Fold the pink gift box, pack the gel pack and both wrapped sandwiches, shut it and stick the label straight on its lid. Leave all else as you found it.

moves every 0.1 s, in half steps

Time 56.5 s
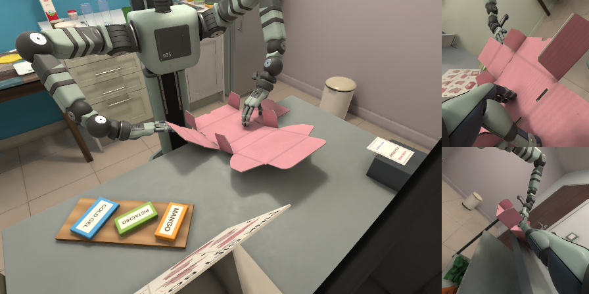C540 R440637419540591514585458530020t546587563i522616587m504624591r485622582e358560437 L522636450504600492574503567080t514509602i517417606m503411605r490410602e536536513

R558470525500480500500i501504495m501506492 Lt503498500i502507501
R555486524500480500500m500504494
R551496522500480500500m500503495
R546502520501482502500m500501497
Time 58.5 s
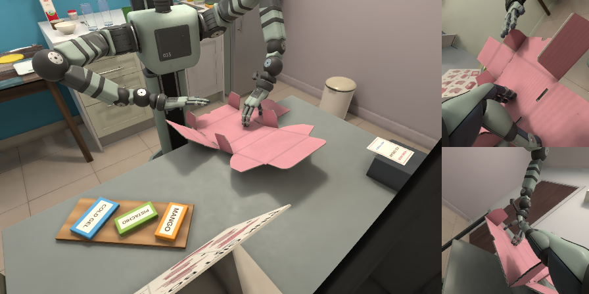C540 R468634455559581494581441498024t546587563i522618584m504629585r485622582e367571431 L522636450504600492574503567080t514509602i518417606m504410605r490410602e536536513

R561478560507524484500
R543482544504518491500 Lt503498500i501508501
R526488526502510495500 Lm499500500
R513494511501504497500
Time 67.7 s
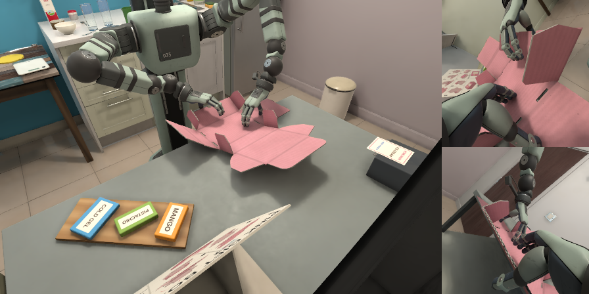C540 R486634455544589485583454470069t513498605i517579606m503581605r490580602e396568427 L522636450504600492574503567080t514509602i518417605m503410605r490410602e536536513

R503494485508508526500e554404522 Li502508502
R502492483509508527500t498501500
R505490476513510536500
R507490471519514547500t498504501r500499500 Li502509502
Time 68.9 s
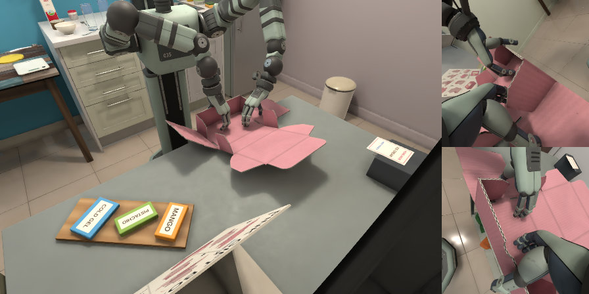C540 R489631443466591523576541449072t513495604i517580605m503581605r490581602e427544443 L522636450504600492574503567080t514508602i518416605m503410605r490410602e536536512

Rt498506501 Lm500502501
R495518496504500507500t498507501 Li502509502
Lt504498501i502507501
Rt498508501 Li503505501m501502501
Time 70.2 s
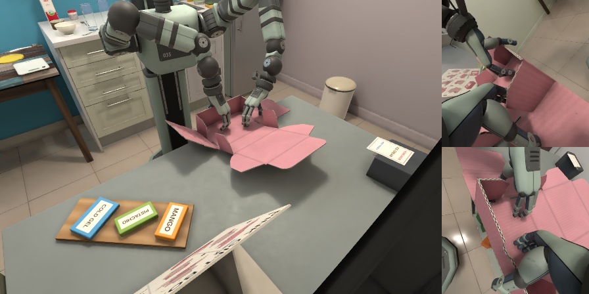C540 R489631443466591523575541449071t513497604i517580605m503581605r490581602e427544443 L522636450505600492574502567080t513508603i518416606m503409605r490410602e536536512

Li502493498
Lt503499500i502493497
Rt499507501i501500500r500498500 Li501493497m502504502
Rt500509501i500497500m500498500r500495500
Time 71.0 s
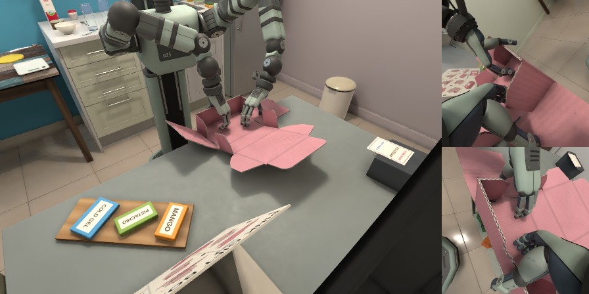C540 R489631443466591524575542449069t514496604i517579606m504578605r490576602e427544443 L522636451505600493574501567080t513507602i518410603m502408605r490410602e536535512

Rt499505501i500499500 L503482510m503506503
Rt499505501i500501500m500502500 L508458509504500503500t500502501
Rt499505501 L515440514502500503500t498503501m501500500
Rt499505501 L522436522503500505500t497503500m499497498
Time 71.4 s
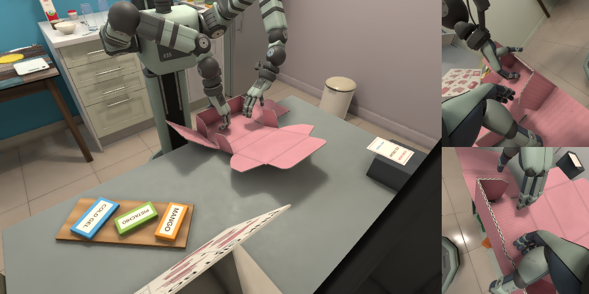C540 R490631443466591524575542449072t514493604i517578606m504579605r490576602e427544443 L525626454503600495574501567080t515509603i518410604m505413607r490410602e535530518

Ri500502500 L527436528504500507500
Rt498505501m500502500 L529442527505500509500m498498499
Ri500503500 L523460521
Rt498504501 L514478513502500503500
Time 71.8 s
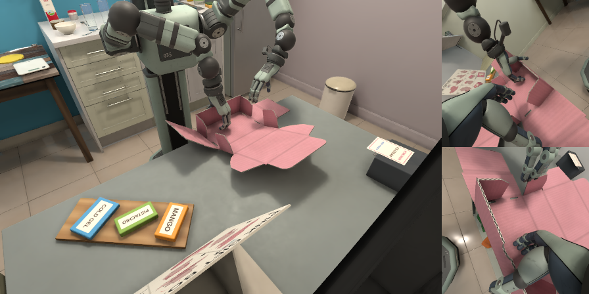C540 R490631443465591524575542449072t514493604i517578606m504579605r490576602e427544443 L530615460498600497574503567080t513510603i518410604m503411605r490410602e536525528

L505492504
hold
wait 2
Lt501499501i500502501
Lt519487503i501494498m500496499r500499500
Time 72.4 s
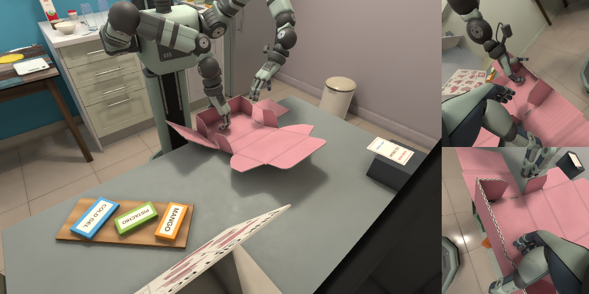C540 R490631443466591524575542449073t514492603i517577606m504579605r490576602e427544443 L530614460498600498574503567080t513510603i518411604m503411605r490410602e536525529

Lt543463496i502486493m500486497r499492497
Lt549438480i504475483m500470489r498484493
Lt528425464i504477482m501471487r497479489
Lt496434463m501479487r497478485
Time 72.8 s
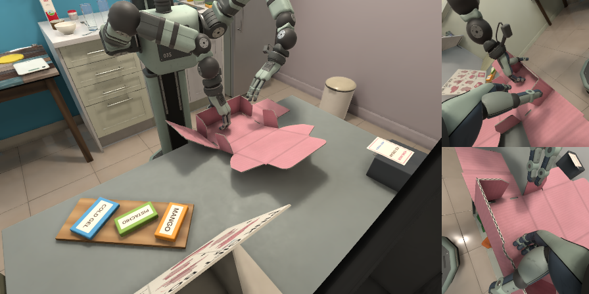C540 R490631443466591524575542449073t514492603i517577606m504579605r490576602e427544443 L530615460498600498574503567055t566455588i521391593m503384597r488395596e536525529

Lr498487490
Lt482481489m500493493r499492493
Li500496496m500495495r499495495
L501502497498500501500t495497499i500496496
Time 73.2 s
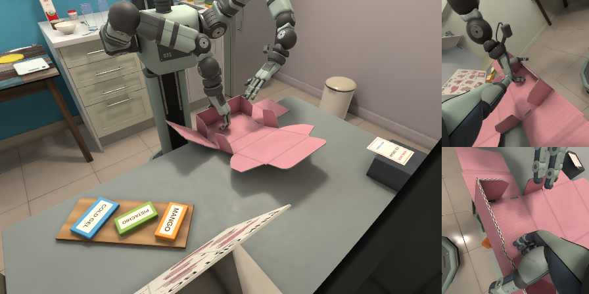C540 R490631443466591524575542449073t514492603i517577606m504579605r490576602e427544443 L530615460498600498574503567023t548414563i522384587m504373587r486380584e536525529

L504510495493500508500
L509518492486502517500t499499500i500500499
L515530489478504526500i500500499
L520538486472504532500i500498498
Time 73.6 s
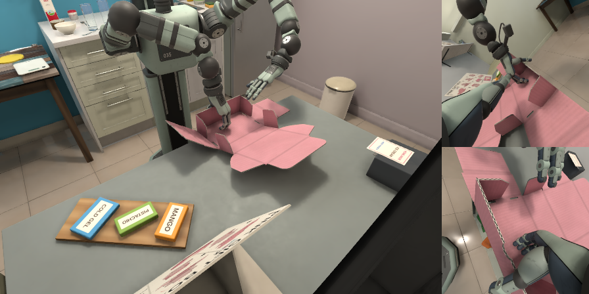C540 R490631443466591524575542449073t514492603i517578606m504579605r490576602e427544443 L532618458486598487574519565023t547413563i522382584m504371586r485378582e544533531

L523544485470502536500t501500499
L527542478472502532500
L531538466481502520500t500500499i500499499
L534534458490500510500i500501500
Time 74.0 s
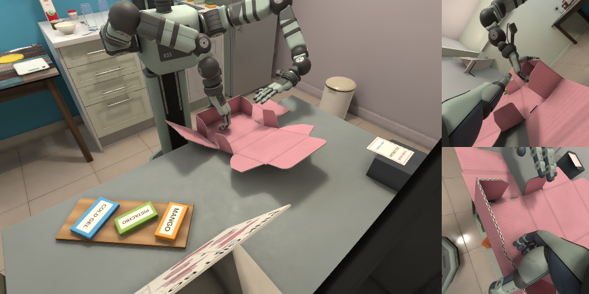C540 R490631443466591524575542449073t514492603i517577606m503579605r490576602e427544443 L538626453464588469567547557025t547413562i522379581m504371586r485378582e556556531

L535530455496500505500t499500500
L530528463
L515528478i500499499
L500524496
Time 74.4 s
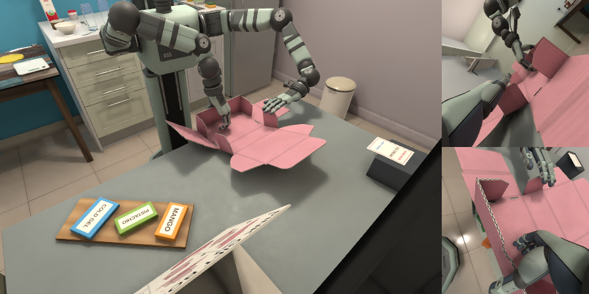C540 R490631443466591524575542449073t514492603i517577606m504579605r490576602e427544443 L544633445462587468566550556024t546413562i522380581m504371586r485378582e556569525

L488516511
L481508524r500500499
L476502534
L470500537r502503503
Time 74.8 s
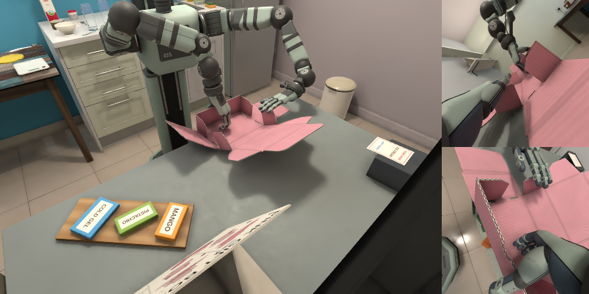C540 R490631443466591524575542449073t514492603i517577606m504579605r490576602e427544443 L540634450462586467566550556025t546413562i522379581m504370585r483376578e557566528

L467502539r502501502
L468508541r503502503e504476528
L470514540r503503504e503482526
L471520539e501488511
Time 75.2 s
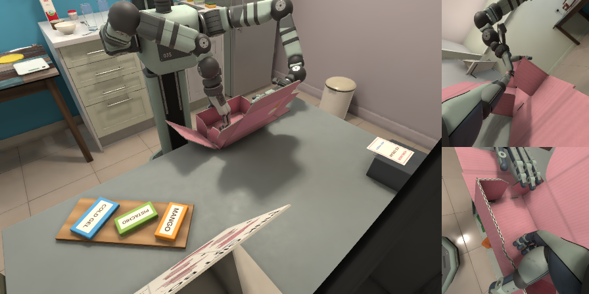C540 R490631443466591524575542449074t514492603i517577606m504579605r490576602e427544443 L534634458462586467566550556025t546413562i522379581m504371585r485375578e557560533

L475526533e501496506
L479528523r501504505e503506501
L484528512503500501500r500504506
L483530503i502502502
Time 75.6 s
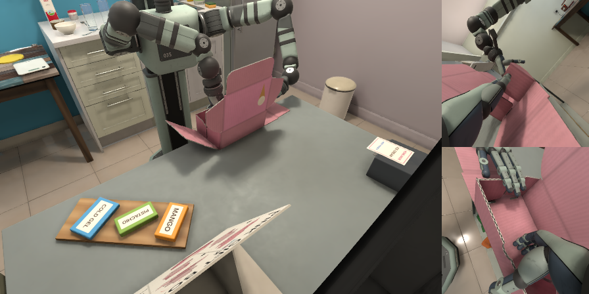C540 R490631443466591524575542449074t514492603i517577606m504579605r490576602e427544443 L529638463462586466566551555026t546413562i518376577m504371585r487375578e557560534

L482532496i503503504r499506508
L483532494r498508510
L485532494i506505507r498509511
L489532497i508506509r497510512
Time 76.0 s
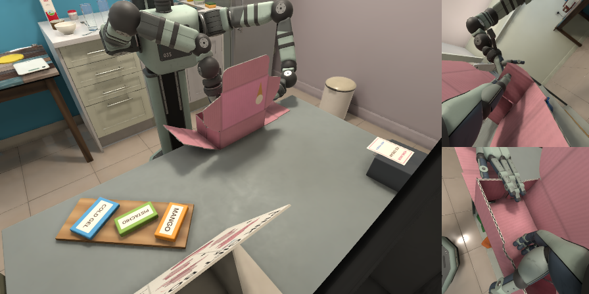C540 R490631443466591524575542449074t513492603i517578606m503579605r490576602e427544443 L527639462460584464565554554027t546413562i516374573m504371585r490374576e558562533

L490532499r497510512
Li509507511r494511512
L495530503i510509512r493511513
Li510510514r495512513
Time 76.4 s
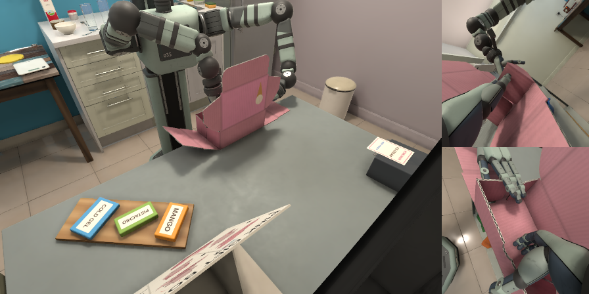C540 R490631443466591524575542449074t513492603i517578606m503579605r490576602e427544443 L526639461459584463564555554028t546413562i517373572m504371585r489375578e558563533

Li511511514r495513513
R494514497m500502500r500501500 Li511512514r494513513
R494510497r500503500 Li511515516r494513513
R494498497t499502501i500506499m500505500r500508500 Li511515516r493512512
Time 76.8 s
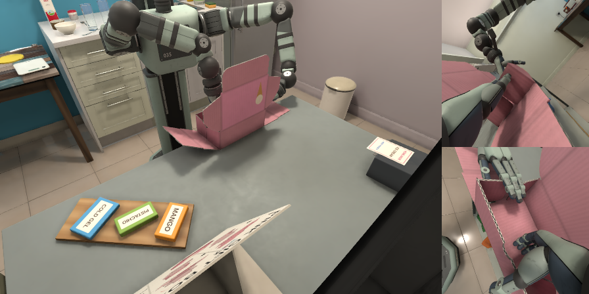C540 R490631443465591524575542449074t513493603i517578606m504580605r490577602e427544443 L526639461459583463564555553026t546413562i518377577m504371585r489378581e558563533

R494484497t499501501i500507499m500505500r500508500 Li512515515
R494458497i500506499m500504500r500507500 Li512514514r492513512
R491436500i500502500 Li513513513
R486426496500496500500 Li513514513r491513512
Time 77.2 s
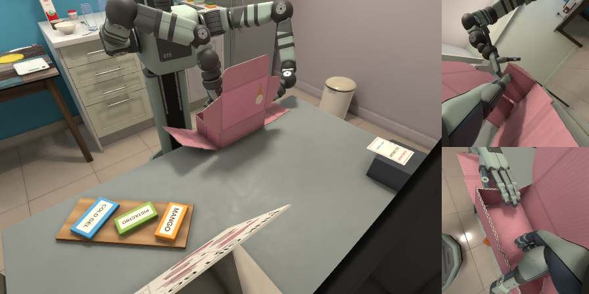C540 R488622443463590525574545450079t513493604i517585605m504585605r490585602e425539445 L526638460459584463565555553026t546413562i521378579m504371585r489379582e557562532

R480428488498492497500 Li513515514
R468440472498484488500 Li513516515r490512510
R451460454494472478500 Li512517515r490512510
R438474443491464473500e381502464 Lr489512510
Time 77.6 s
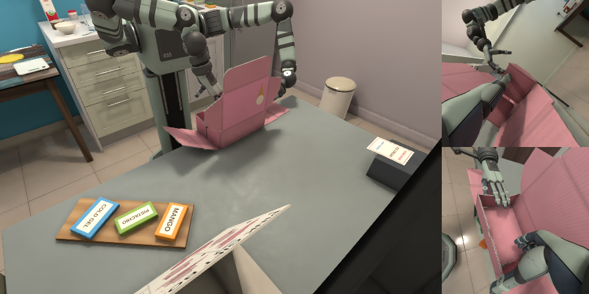C540 R481610437469593518584536459079t513493604i517585605m503585605r490586602e411532444 L526638460459584463564555553026t546413562i523377579m504371585r487379582e557562532

R433480439492462470500 Li511517515
R433484439491460468500 Li511517515r490511510
R432484437491460468500
R436486435492460470500 Lt501500500
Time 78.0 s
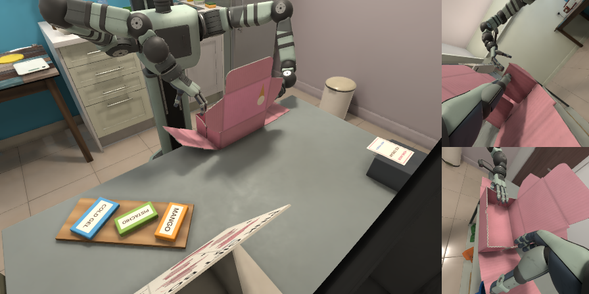C540 R467605422489599505598512485079t513493604i517585605m503585605r490586602e383537438 L526638460459584463564555553026t546413562i523378580m504371585r484378581e557562532

R438490431493460472500 Li510518516
R439496429497460474500 Lr494513512
R441502428502460478500 Li510519515
R445506427504462482500
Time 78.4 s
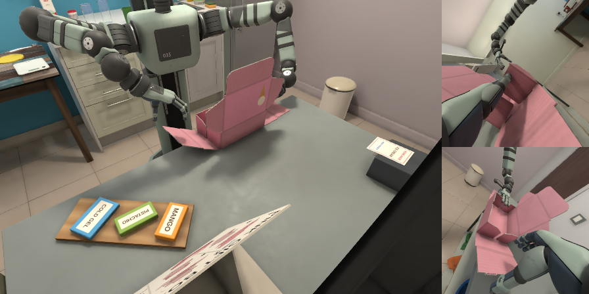C540 R453604406508600502598491516079t513493604i517585605m504585605r490586602e368545438 L526638460459584463564555553025t547413563i523379581m504371585r483378581e557562533

R449510430503464485500 Lr495513512
R451516438501466490500i500501500
R456526447500470496500 Li510517513
R469534462499478498500 Li510516513r495513513
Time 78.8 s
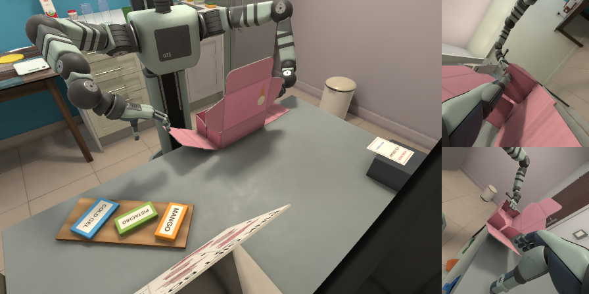C540 R443607394515599506591483538079t513493604i517586605m503585605r490586602e374549434 L526638460459584463564555553024t547413562i523382583m504371585r484378581e557562533

R479544475500486500500 Lt500500501
R490548490501492502500 Li510516513
R499550498 Li510515512r495516515
R510546506500500500500 Li510515512r494517514
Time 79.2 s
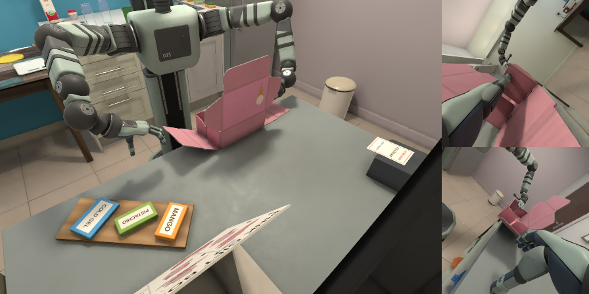C540 R438618389515599508587483547079t513493604i517586605m503585605r490586602e378555431 L525637460459583463565555553024t547413563i523380582m504371585r486378582e557562533

R520538514 Li510514512
R522524515 Li510515512
R519514513 Li510514512r492511509
R514508508 Lr492510508
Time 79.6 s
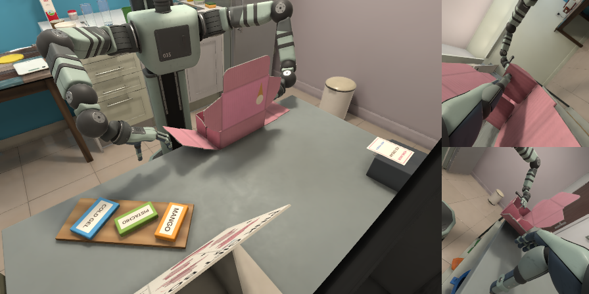C540 R442625392515599508587483547079t513493604i517586605m503585605r490586602e378557430 L525638460459584463565555553024t547413563i523380582m504371585r487381585e557562533

Lr491509508
R504500503 Lr491509508
Lr491509508
hold
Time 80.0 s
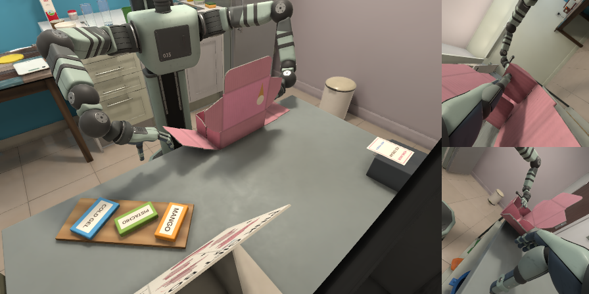C540 R443625392515599508587483547079t513493604i517586605m503585605r490586602e378557430 L525638460459584463565555553025t547413563i523379581m504371585r485378582e557562532

Lr492510509
Lt499500500
R503498501 Li509516514r493511509
hold
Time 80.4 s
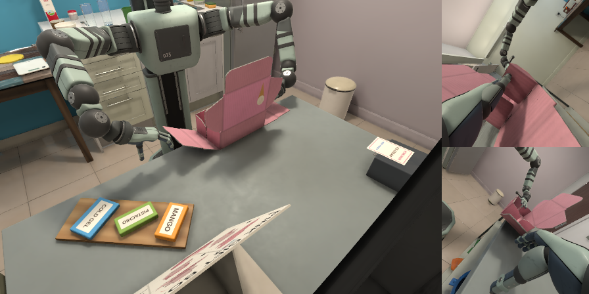C540 R443625392515599508587483547079t513493604i517586605m503585605r490586602e378557430 L525638460459584463564555553025t547413563i523379581m504371585r484378582e557562532

R504500503 Lt499499500
Lr494511510
hold
R504498503 Lr495511510
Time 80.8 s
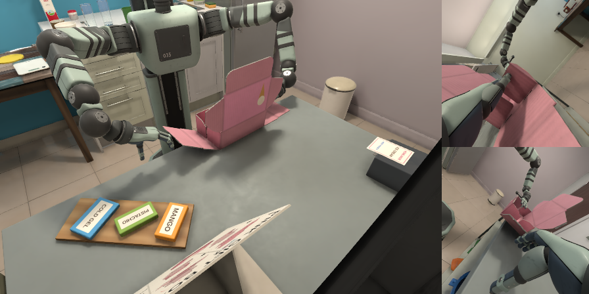C540 R443625392515599508587483547079t513493604i517586605m503585605r490586602e378557430 L525638460459584464564555553025t547413562i523379580m504371585r484379582e557562532

R511496508501500497500 Li509517515
R521492513503500494500
R533486523509498483500
R542478529514496476500 Lr496511511
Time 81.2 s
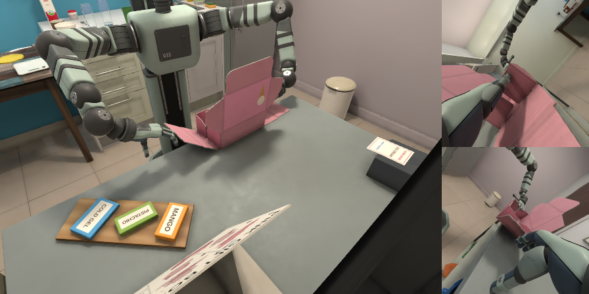C540 R447623395522597512585475546079t513493604i517586605m503585605r490586602e377559430 L525638460459584463564555553025t547412562i523378580m504371585r484379582e557562533

R545476532517496470500
R547476535520496466500
R547480535520496466500 Lr495511511
R550484536520496466500
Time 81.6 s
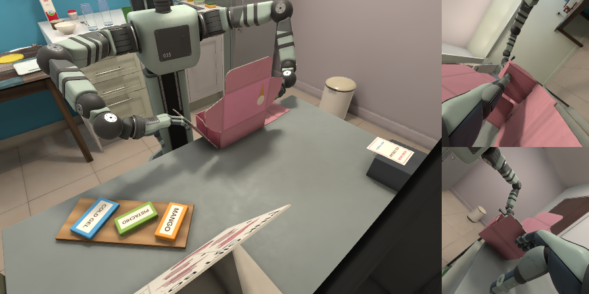C540 R458618403544586526574449544079t513493604i517586605m503585605r490586602e373569429 L526638460459584463564555553025t546413562i523379581m504371585r486378581e557562533

R550490536517496470500m500501500 Li508517515r494511511
R550492536515496473500t500501500i500499500m500499500r500499500e510564497 Lr494511510
R554496539513496479500i500498500m500499500e515550498 Lr494511510
R554502539508496486500t500502500i500498500m500498500r500498500e525534495 Li509517514
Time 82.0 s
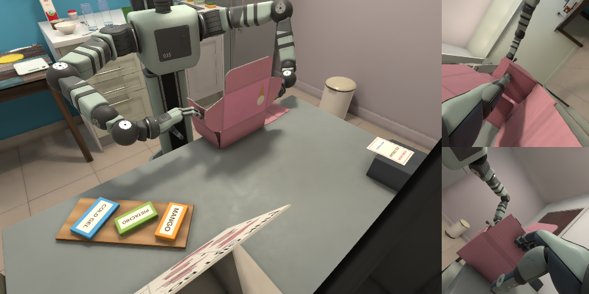C540 R469616412559572537561430538077t513494605i517584605m503585605r490585602e375581429 L525638460459584463564555553025t546412562i522379581m504371585r486378581e557562533

R554504539503496494500t500503500r500497500 Lr494511511
R551508538500496500500t500510501i500495501m500497500r500495500 Li509518514r494512511
R546510534497496506500t500521501i500489501m500493500 Li509517514r494512511
R540510530494498510500t501520501i500490501m500493500r500495500
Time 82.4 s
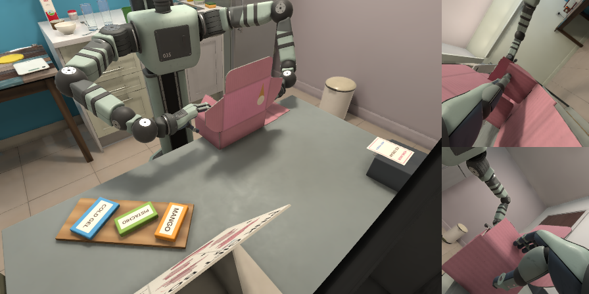C540 R479617419559570540558429539068t513500605i517579606m504582605r490581602e381583428 L525638460459584463564555554023t546412562i522381583m504371585r486378581e557562533

R533508525491500512500t501526498i500486500m500490500r500496500 Lr494512511
R524510519490500515500t501518497i500489499m500491500r500494500
R519508513487498519500t500492498i501501498m500495500r500494500 Lt500501500
R520510514485496522500t500491498m500498500r500494500
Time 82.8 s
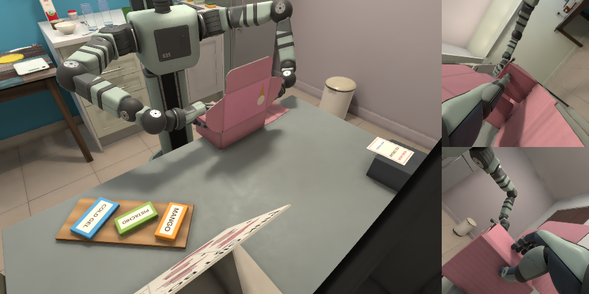C540 R483618422550579534566439545041t512515605i517567606m504571605r490574602e385577427 L525638459459584464565555553024t547413562i522380582m504371585r485379582e557562532

R522512511481492527500t500490499r500497500 Lr494512511
R518516504475490530500t500498500i500499500m500498500 Lt502501500i509516513
R514520497469494531500t500506500m500499500r500496500 Lt504501500
R510526494466498529500t500511500i500495500m500498500r500493500 Lt498499501
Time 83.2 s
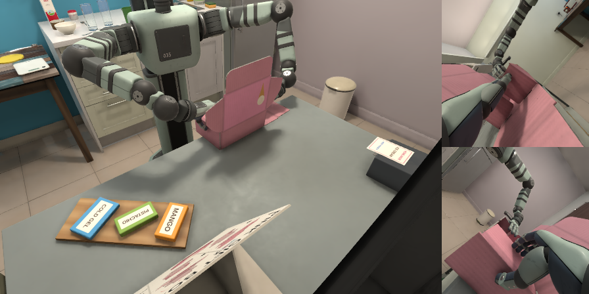C540 R487620423532593521572462558052t513505604i518570605m504571604r490571602e394565427 L525638460459584463564555554025t548414562i522381582m504371585r485379582e557562532

R507538492466502526500t500511500 Lt498499500i509516513
R507532492471502521500i500496500 Lt499499500r494511510
R503528494475502516500t500507500i499495500m500498500r500497500e522482506 Lt498499500
R501528493477502513500m500498500
